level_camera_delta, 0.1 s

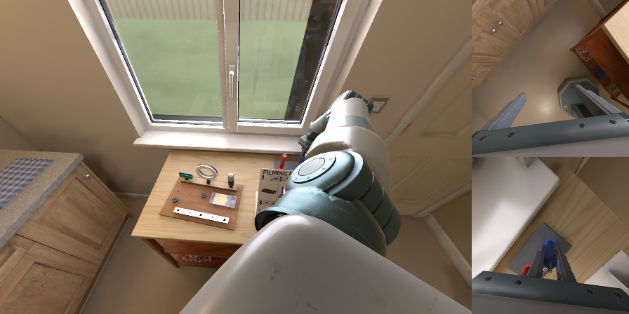R 414 798 705, 0 100 0, 46 0 -89, 23. L -528 614 -82, 0 100 0, 63 0 78, 128. Base. Head -51 47. Camera 1670, 0 73 68, 100 0 0

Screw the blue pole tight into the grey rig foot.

R500500499499576500477 L500500500500500500500 B500500500 E500500
